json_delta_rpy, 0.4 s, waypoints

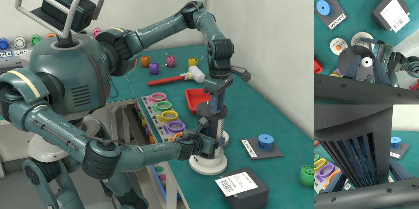R 440 235 125, 1 93 -35, 100 -1 0, 91. L 467 214 268, 0 1 -100, -9 -100 -1, 32. Base. Camera 851 -704 871, -48 71 -52, 83 55 -2

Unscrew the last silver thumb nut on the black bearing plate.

{"right": {"position": {"x": 0.1, "y": 0.1, "z": -1.0}, "rotation": {"roll": -0.2, "pitch": -0.2, "yaw": 0.1}, "grip": 0.80}, "left": {"position": {"x": 0.6, "y": 0.3, "z": -0.3}, "rotation": {"roll": -0.4, "pitch": 0.5, "yaw": -51.3}}, "base": {"forward": -0.1, "left": -0.1, "turn_left": 0.0}}
